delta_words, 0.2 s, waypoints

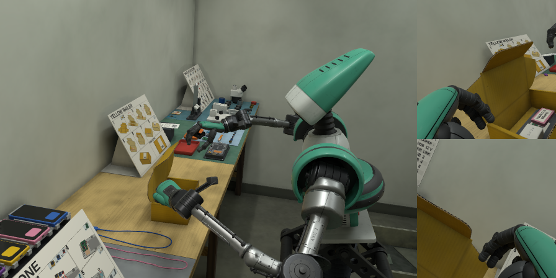R -23 539 1437, -53 81 -24, -84 -55 0, 34, tips 15 22 124, 24 72 125, 7 71 125, -10 40 66, -21 40 60. L -78 606 1113, 3 76 64, 68 46 -57, 35, tips 15 -22 124, 24 -71 125, 6 -71 125, -10 -40 66, -21 -39 60. Base. Camera 1540, 2 33 94, 100 -6 0

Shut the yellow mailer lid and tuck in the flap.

R left 15 down 11 away 17 tipnear 17 cw 6 tipright 2 open 1t500501500i500501500m500501500r500500500l499500499 L left 16 up 10 near 7 tipaway 9 ccw 13 tipright 9 open 1t500501500i500499500m499500500r500500500l500500500 B500500500
